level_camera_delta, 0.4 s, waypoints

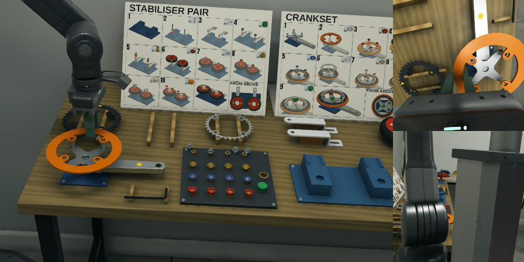R -216 665 940, 1 100 0, -11 0 -99, 21. Base. Camera 737, 3 57 82, 100 -5 0

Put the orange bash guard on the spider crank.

R500514500500500500479
